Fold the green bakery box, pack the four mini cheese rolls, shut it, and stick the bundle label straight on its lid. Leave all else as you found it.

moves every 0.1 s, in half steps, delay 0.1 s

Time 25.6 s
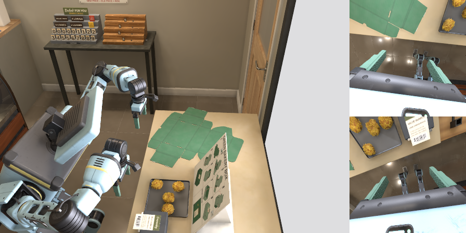C538 R439759466501600500478500403110e408716396 L450750566501600500479500402110e397706620

hold
R500494500e504506500 L500494500
R500482500e513516501 L500482500e492474497
R500466500e514512504 L498466499e487454494
R498454499499500497500e512500507 L498454499e485446493
R498448499e509492508 L500448500e488446493
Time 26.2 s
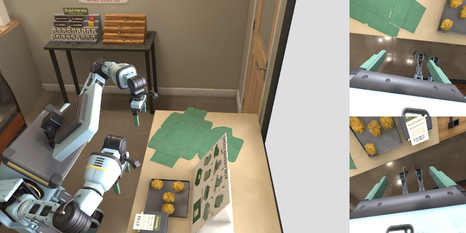C538 R439754466501600500478500403110e410718396 L450744566501600500479500402110e396701619

R500454500e506484509 L500454500e490450494
R502462501e503482507 L500462500500500500500e492456497
R500462500e503480507 L500462500e492456497
R500462500e501478506 L500462500e492454497
R501462498e500476507 L500460500e493454496
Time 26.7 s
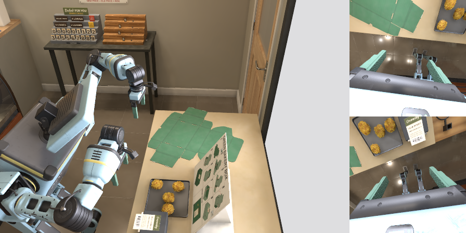C538 R438741467502600499478500403110e411714398 L450732566501600500479500402110e393687618

R501464498e500480507 L500462500e495454497
R500472500e501484506 L502472501e497454498
R502488501501500503500e501496506 L503488499e499468497
R503502499e502506501 L503502499
Re502506501
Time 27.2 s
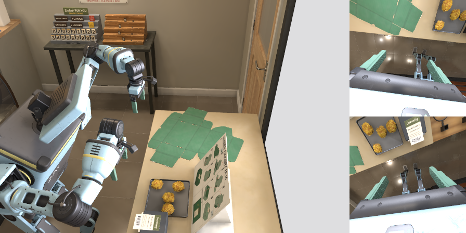C538 R439735466501600500478500403110e412709400 L450725566501600500479500402110e392675617

hold
hold
hold
hold
B500502500
B500504499
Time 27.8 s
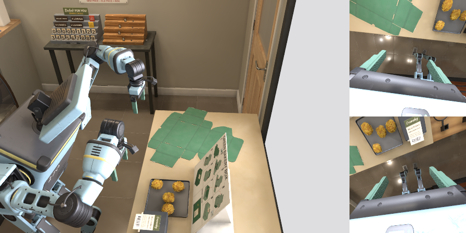C538 R439735466501600500478500403110e412710400 L450725566501600500479500402110e392675617

B499506499
B499508499
B499510498
B499512498
B499514498
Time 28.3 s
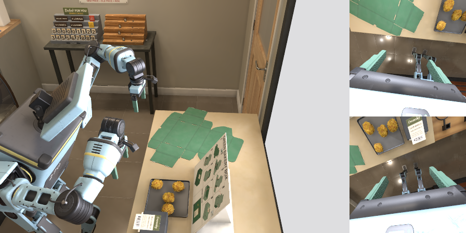C538 R439735469501600500477500403110e412710403 L451725569501600500478500402110e393675620

B499515498
B499517497
B499519497
B498521496
B498522496
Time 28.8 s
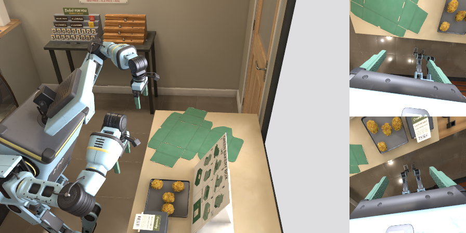C538 R440735477501600500476500403110e412710411 L453725576501600500477500403110e396675628

B498524496
B498526496
L500500500 B498527496
B498528495
B498530495
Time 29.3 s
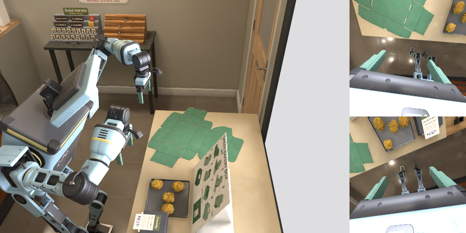C538 R442735489501600500475500403110e413710424 L456725588501600500476500403110e400675641

B497531495
B497532495
B497534495
B498535494
B498535494
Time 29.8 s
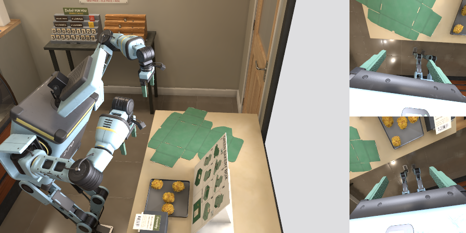C538 R444735504501600500473500404110e414710439 L460725603501600500474500403110e405675657

B497536494
B497537494
B497538494
B497539494
B497539493
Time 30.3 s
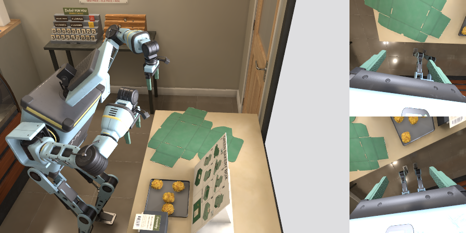C538 R447735522501600500471500404110e416710458 L466725620501600500472500404110e412675675

B497539493
B497540494
B497540494
B497540493
B497540493
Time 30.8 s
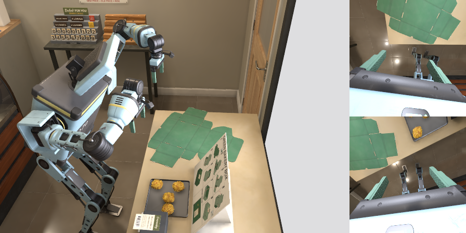C538 R451735541501600500468500405110e418710477 L472725638501600500469500405110e420675695

B497540493
B497540494
B497540494
B497540494
B497539493
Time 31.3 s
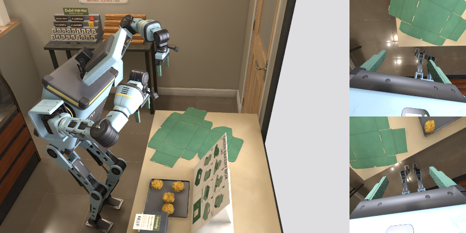C538 R456735560501600500466500406110e421710497 L479725657501600500467500406110e428675714

B497539493
B497538494
B497537494
B497536494
B497536494
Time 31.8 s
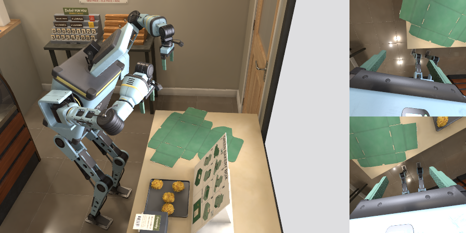C538 R460735578501600500464500407110e424710516 L486725674501600500465500407110e436675733

B497535494
B497534495
B497532495
B498531495
B498530495
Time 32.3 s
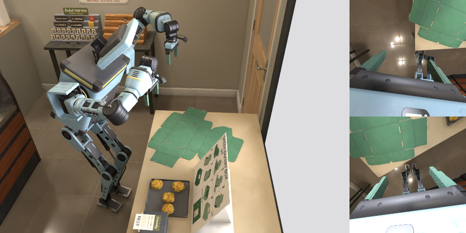C538 R465735594501600499462500408110e427710533 L493725690501600500463500407110e444675750

R500500500 B498529495
B498527495
B498526496
B498524496
B498523496
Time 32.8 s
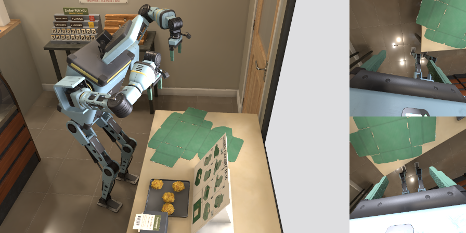C538 R469735607501600499460500408110e430710547 L499725702501600500461500408110e451675763

B498521497
B498519497
B499517497
B499516497
B499514498
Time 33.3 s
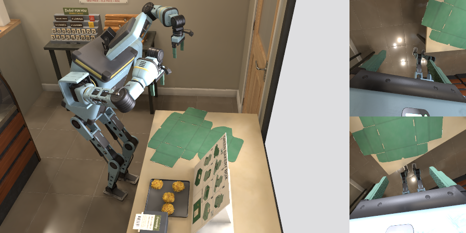C538 R472735617501600499459500409110e432710557 L503725711501600500460500409110e456675773

B499512498
B499510498
B499508499
B499506499
B500504499
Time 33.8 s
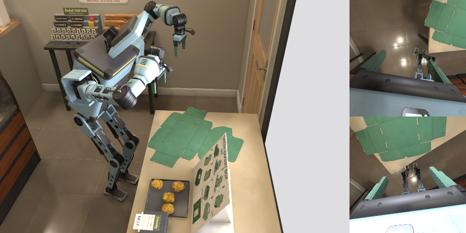C538 R474735622501600499458500409110e433710562 L505725716501600500459500409110e459675778

B500502500
hold
hold
hold
L501500503
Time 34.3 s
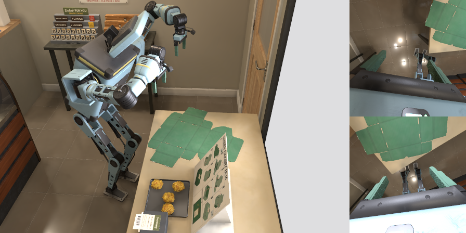C538 R474735623501600500458500409110e434710563 L505725717501600500459500409110e459675779

L502502508497498501500
L503504518496494500500
L504506528496492500500
L502508534492492502500e485526531
L503514540491490504500
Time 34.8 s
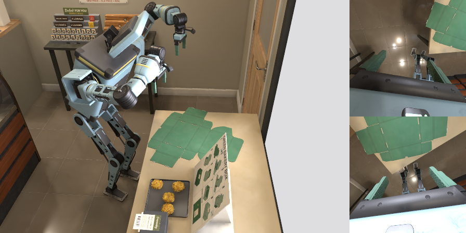C538 R474735623501600500458500409110e434710563 L506726721501600497462498407110e458679783

L502520542489488503500
L502528542488488504500e487558544
L501534536485490505500e489564540
L499540528484494507500e495574537
L498546518483496508500e504584531
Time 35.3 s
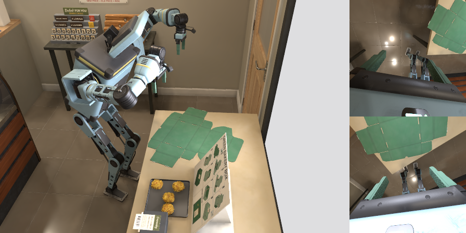C538 R474735623501600500458500409110e434710563 L506732732498599485472485405110e455693794

L499552506483498508500e509588522
L496554491483502508500e515590514
L495552473485506509500e528590501
L495550459485510509500
L495548447486516508500e541586481
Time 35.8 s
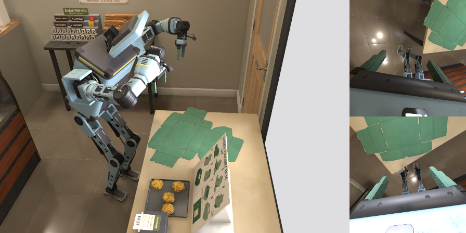C538 R474734623501600500458500409110e434710563 L506746731490595469473467409110e458717799

L494540437490518505500e552584466
L493530429491520504500e552568459
L489522427492522502500e548554457
L488516429496522500500e549540453
L487512430497520498500e548532450
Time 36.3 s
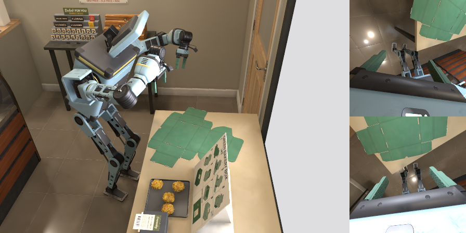C538 R474734623501600499458500409110e434710563 L504756714480590462460457419110e471737790

L487506435498520496500e544524449
L487504445499518497500e538514455
L489500453499516497500e531506463
L490500463500512496500e525504468
L491498473500508496500e518502476
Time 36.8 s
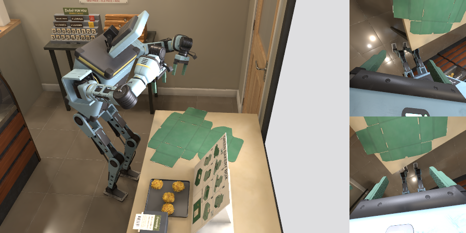C538 R474735623501600499458500409110e434710563 L501758697475590465445457428110e483743778

L493500484501506498500e511500486
Le504500493
L500500500
hold
hold
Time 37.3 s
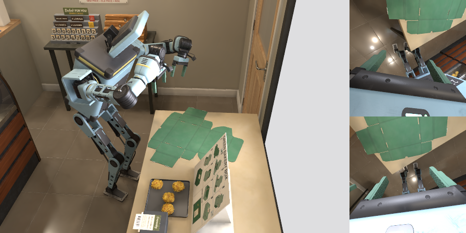C538 R474735623501600499458500409110e434710563 L499758693475591467441459431110e485743774

hold
L500502496498502499500
L497510482499508497500
L493522462500518496500e520514465
L490534441500530493500e529516447
L483542426500538488500e533516433
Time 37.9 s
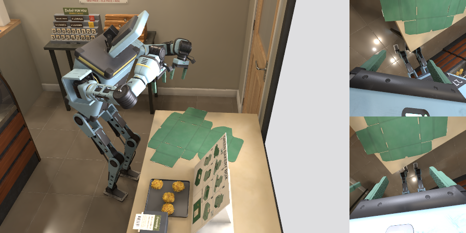C538 R474735623501600499458500409110e434710563 L498761687474592469433460437110e487745770

L477546417501544487500e535514422
L470544415501546484500e533510417
L470538424501542484500e526508422
L472530440501536487500e518504433
L479522458502526489500e511500453
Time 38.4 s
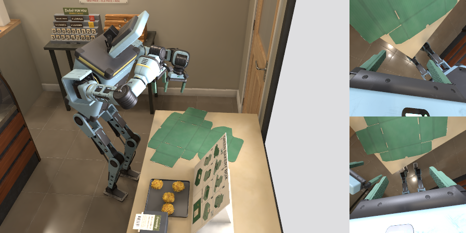C538 R474734623501600499458500409110e434710563 L492773666477595481409472469110e496748749

L488512478501514494500
hold
hold
hold
hold
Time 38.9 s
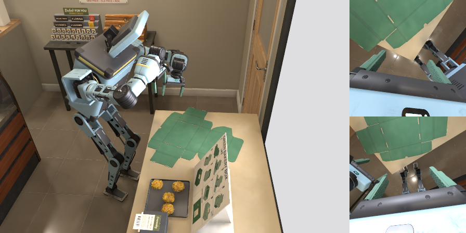C538 R474735623501600499458500409110e434710563 L490775661479596484406476477110e498748743

hold
R501500503502500501500
R499502509504500500500
R498506515508500503500
R495508523513502506500e498502496
R494508529517502506500e498502496
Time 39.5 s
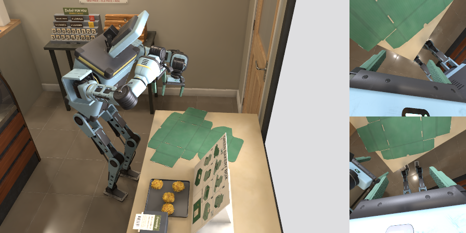C538 R473735625499600504458503409110e434711564 L490775661479596484406476477110e498748743

R492506535520502506500e499506497
R491506541525504509500e501510498
R489506547528506513500e503516499
R488502554531508515500e503518499
R484496559535508515500e499516494
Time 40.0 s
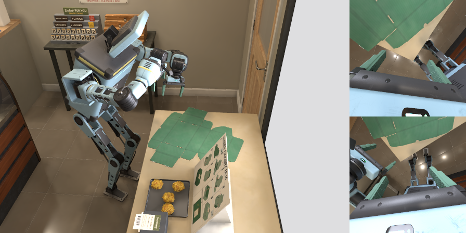C538 R471737636491596526453519414110e434713563 L490775661479596484406476477110e498749743

R484492563539510520500e499518494
R485486566542514524500e499520494
R486476567543516525500e501518498
R489466566546518529500e501522498
R495458565548522533500e501522498
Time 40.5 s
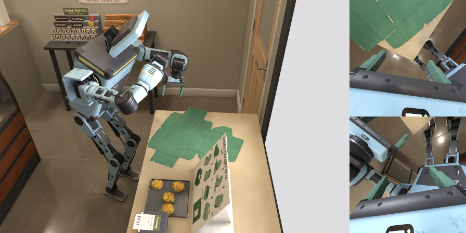C538 R466733654478576562437537432110e434718562 L490775661479596484406476477110e498748743

R502450560548524537500e497524493
R510442551547526541500e499524497
R522436544550530545500e499528497
R534434536549532550500e498532496
R546436524549534554500e496530495
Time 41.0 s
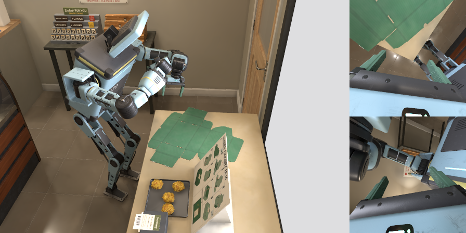C538 R469718669478530593410530468110e434724561 L490775661479596484406476477110e498748743

R561438512548534559500e494528494
R575448500548536563500e494528494
R588462487545538568500e495532497
R598476476541538570500e493534496
R605496464540538572500e496534500
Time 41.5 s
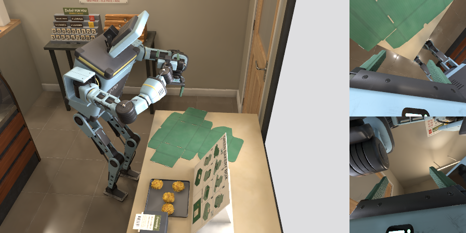C538 R489704670509483598403476505110e433731561 L490775661479596484406476477110e498748743

R607518458539538574500e494532499
R595524458534538566500e494524499
R579532460525538558500
R569544461520536558500
R579554441531534571500
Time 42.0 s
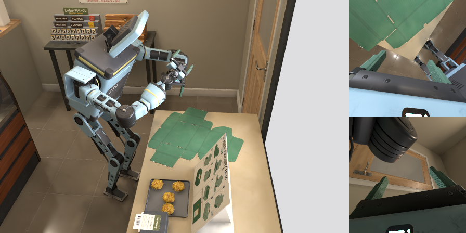C538 R514710659556476579441421518110e432738560 L490775661479596484406476477110e498748743

R596564414548536589500e497518501
R595578397560538599500e498520503
R577594400566540598500e498518503
R554600406565540595500e498516503
R532608419565540593500e500516504
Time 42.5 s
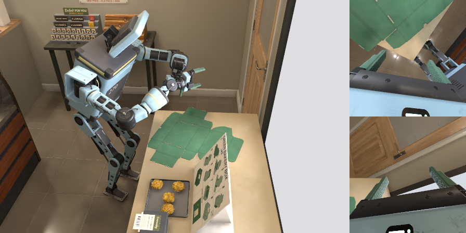C538 R537731635587510548524406477110e431743560 L490775661479596484406476477110e498748743

R513608430561540588500e500514504
R496606443558538584500e500514504
R479600454556538580500e498512503
R470590465550538574500e500510504
R465580473545536568500e502508504
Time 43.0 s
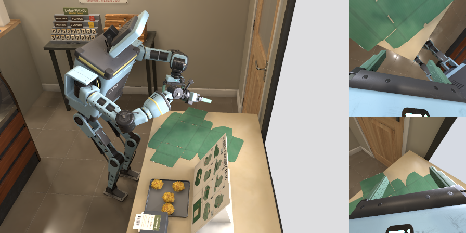C538 R537760619575556535557473422110e430747561 L490775661479596484406476477110e498748743

R461572480541534566500e502508504
R457558485536532563500e501506506
R456548491532530558500e501506506
R455542496528526553500e501506506
R456534498526524549500e501506503
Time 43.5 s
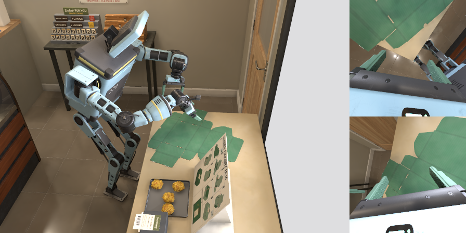C538 R525777614545580540527531409110e431749562 L490775661479596484406476477110e498748743

R461524499522520544500
R462520500518516539500
R466514502515514533500
R471512501512512529500
R478508501509510522500
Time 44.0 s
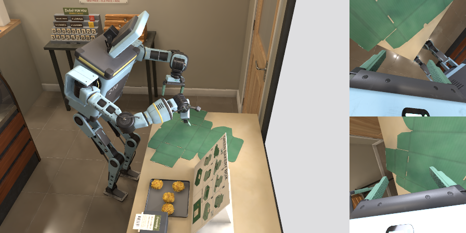C538 R515783614521585549495551414110e431751563 L490775661479596484406476477110e498749743

R482504503507508519500
R487504501504504512500
R494502501503502507500
hold
R500500500
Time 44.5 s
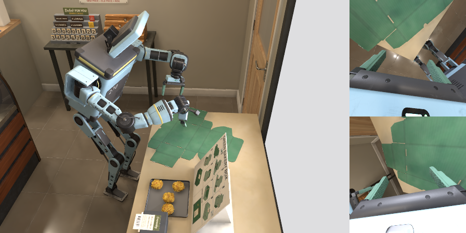C538 R511784614513584552483554417110e431752564 L490775661479596484406476477110e498749743

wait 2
L499502497
L496508488499506497500
L489516469500518493500e506498468
L481526451500528488500e508496446
L474534436503538483500e508496427
L469542429504546479500e507494414
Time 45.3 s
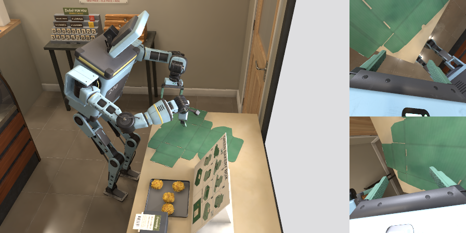C538 R511784614513584552483554417110e431751564 L487778655482597487403480489110e499749736

L466542427503548476500e501492411
L464540433503548476500e496490412
L468534442505544477500e492488422
L474528455504536482500e493490436
L481518469501524487500e493492458
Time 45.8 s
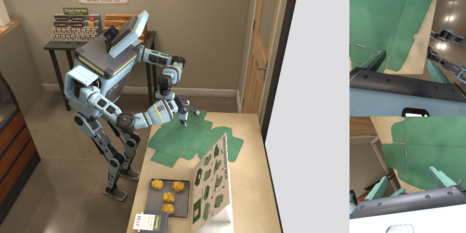C538 R511784614513584552483554417110e431751564 L479789637499600496405500532110e499746712

L490510486500512493500
L498500496499504497500
hold
hold
R500514500500500500488 L502514501500500500494
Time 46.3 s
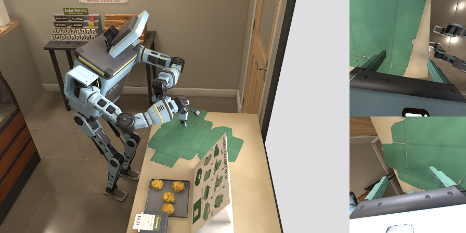C538 R511784614513584552483554417110e431751564 L476792632506600497410506543110e498745706

R502528501500500500468 L504530505500500500484
R504540500 L506542506
R504544500500500500462 L507546504500500500491
R504548500 L505544503
R504546500500500500470 L504542505500500500490
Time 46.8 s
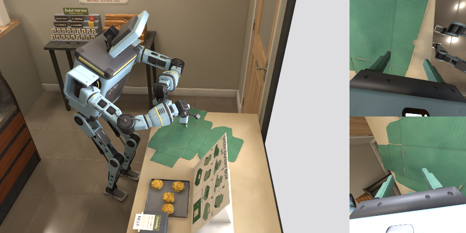C538 R512792615513584552483554417067e430755565 L477800633506600497410506543085e497749708

R503544499 L502538504
R502542501500500500473 L502534504500500500495
R502540501 L502528501
R500540500498500499477 L502522501
R501538498 L500520500
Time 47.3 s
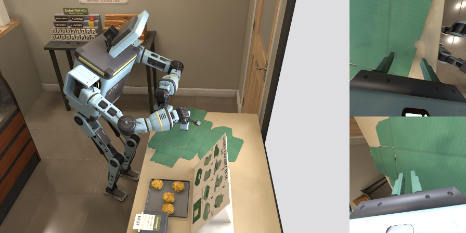C538 R512803615513584552484554417017e430760568 L478810634506600498410506543070e496754710

R501534498 L500518500
R500534500 L500516500
R500532500 L500514500
R500524500 L500512500
R498518499e501500498
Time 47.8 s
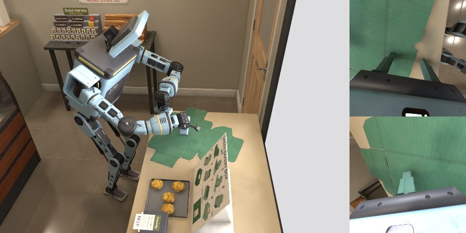C538 R512813615513584552484554417000e429764571 L478814634505600498410506543070e495756710

R498514499 L500512500
hold
hold
R498524499 L507506497
R497532498 L514502492
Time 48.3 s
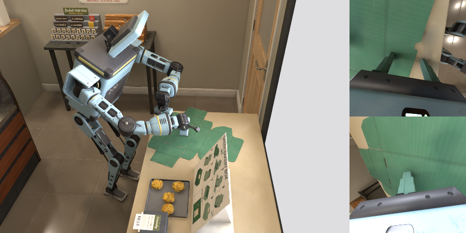C538 R512814615514584552484554417000e429763570 L478814634504600498410505544070e495756710

R497534498 L522500488
L525500487
L519502493
hold
L507502497
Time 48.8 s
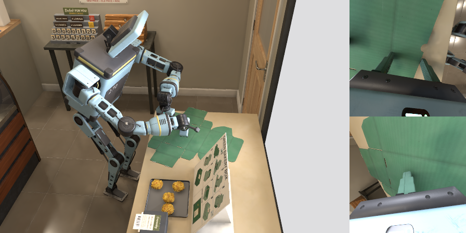C538 R512814615515583553485555418000e429764570 L481814633505600498410506543071e495756709

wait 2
L508500495
L510498495
L509496496
L509496496
L509494496
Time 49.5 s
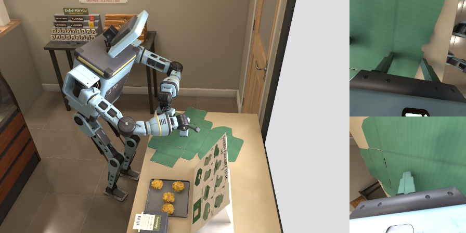C538 R512814615514583553485555418000e429764570 L482814632505600498410505543072e495756709

L509492496e504488500
L509490496
L509490496
L510488495
L512484496
